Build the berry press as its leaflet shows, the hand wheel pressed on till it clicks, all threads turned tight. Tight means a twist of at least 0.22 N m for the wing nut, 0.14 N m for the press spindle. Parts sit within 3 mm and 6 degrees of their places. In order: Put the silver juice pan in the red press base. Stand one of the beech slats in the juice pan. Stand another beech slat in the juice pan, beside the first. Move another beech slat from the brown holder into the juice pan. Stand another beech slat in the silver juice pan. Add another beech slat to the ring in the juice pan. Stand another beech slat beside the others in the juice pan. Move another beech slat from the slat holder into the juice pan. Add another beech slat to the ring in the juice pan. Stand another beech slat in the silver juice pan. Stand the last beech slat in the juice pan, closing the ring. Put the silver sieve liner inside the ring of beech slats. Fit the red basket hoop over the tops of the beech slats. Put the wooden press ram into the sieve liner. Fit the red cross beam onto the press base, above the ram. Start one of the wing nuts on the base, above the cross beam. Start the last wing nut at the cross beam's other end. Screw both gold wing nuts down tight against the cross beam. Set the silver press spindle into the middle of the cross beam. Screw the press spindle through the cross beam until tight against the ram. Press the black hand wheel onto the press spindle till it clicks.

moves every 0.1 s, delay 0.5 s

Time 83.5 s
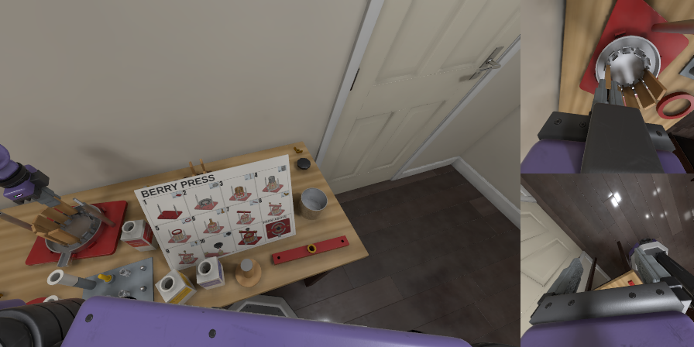C554 R675594315500600500484500401094e628550246 L335648329500600500544500410008e366575253 E506554

L500507500
L500507500
L500506500
hold
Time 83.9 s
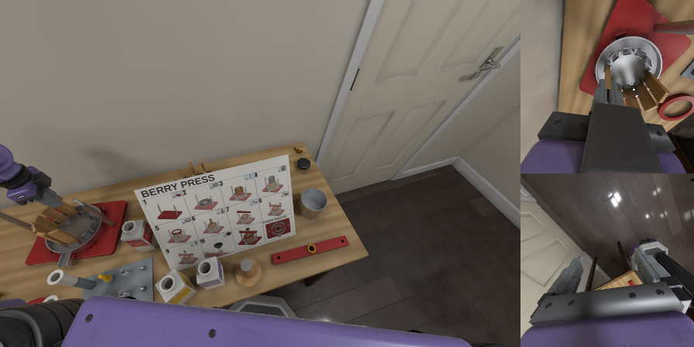C554 R675594315500600500484500401094e628550246 L335651329500600500544500410008e366575254 E506554

L500502500
hold
hold
hold
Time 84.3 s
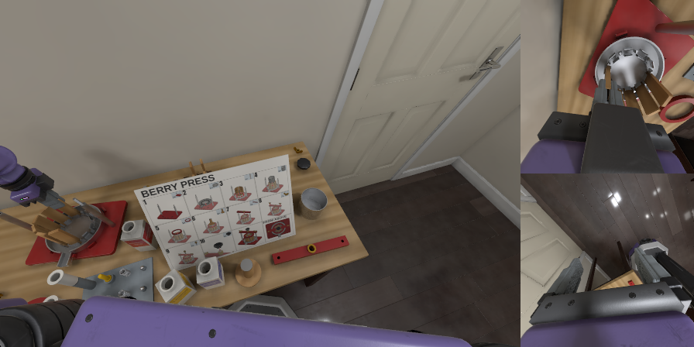C554 R675594315500600500484500401094e628550247 L335653330500600500544500410008e366575255 E506554

L500500500500500500510
L500500500500500500509
hold
hold
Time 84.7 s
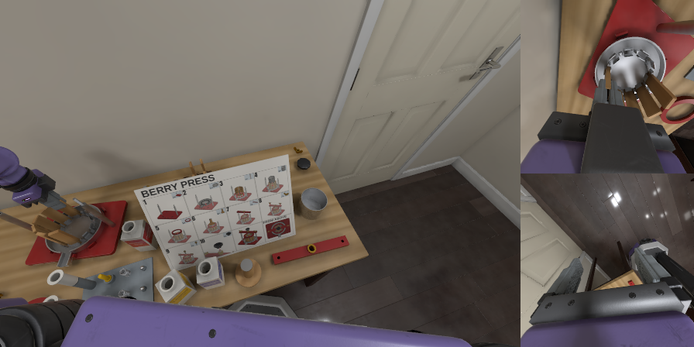C554 R675594315500600500484500401094e628550247 L335654329500600500544500410008e366575255 E506554

L500499500
L500486500
L501468500
L508447502500500499500
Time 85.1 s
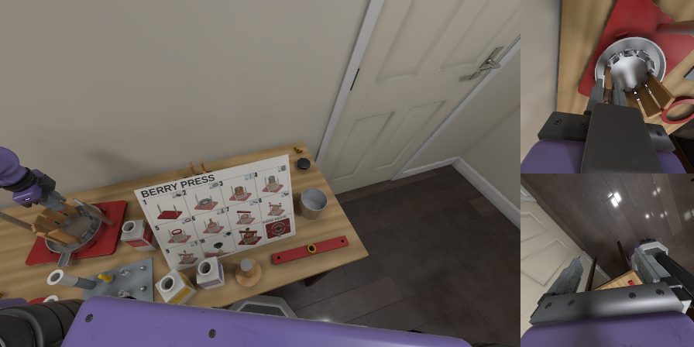C554 R675594315500600500484500401094e628550247 L335654330500600500544500410017e366575255 E506554

L519435504
L539442509500505500500
L557459514500512500500
L572482518499522500500
